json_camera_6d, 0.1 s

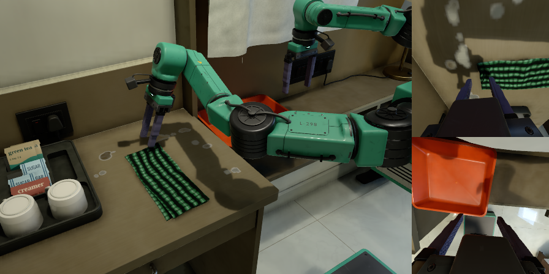R 279 -157 1069, 1 83 55, 85 -29 43, 80. L -158 2 946, -30 86 42, 52 52 -68, 40. Camera 644, 0 -83 -56
{"right": {"position": [0.279, -0.157, 1.069], "rotation": [-0.520, -0.470, 0.714, 0.854, -0.293, 0.429], "gripper": 0.080}, "left": {"position": [-0.158, 0.002, 0.946], "rotation": [0.801, -0.017, 0.598, 0.520, 0.515, -0.681], "gripper": 0.040}}

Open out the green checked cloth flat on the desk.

{"right": {"position": [0.279, -0.157, 1.067], "rotation": [-0.520, -0.471, 0.712, 0.854, -0.293, 0.430], "gripper": 0.080}, "left": {"position": [-0.150, 0.001, 0.916], "rotation": [0.732, -0.173, 0.659, 0.651, 0.464, -0.601], "gripper": 0.037}}
